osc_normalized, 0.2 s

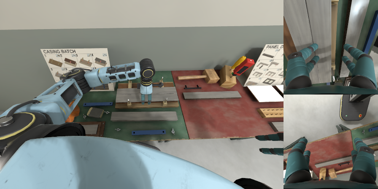R 244 -402 291, 0 0 -100, 0 100 0, 112, tips 19 -66 131, 19 66 131, -19 66 131, -19 -66 131. L 412 76 104, -9 -4 -100, -95 -29 9, 62, tips 18 40 131, 19 -39 131, -19 -40 131, -19 39 131. Base. Head 16 58. Camera 118 18 618, 51 15 -85, 27 -96 0

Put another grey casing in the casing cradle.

[0.000, 0.000, 0.000, 0.000, 0.000, 0.000, -1.00, 0.000, 0.000, 0.000, 0.000, 0.000, 0.000, 0.000, 0.000, 0.000, 0.000, 0.000, 0.000, -0.257, -0.041, 0.001, 0.032, -0.067, -0.010, -0.12, 0.000, 0.000, 0.000, 0.000, 0.000, 0.000, 0.000, 0.000, 0.000, 0.000, 0.000, 0.000, 0.000, 0.000, 0.000, 0.000, 0.000]
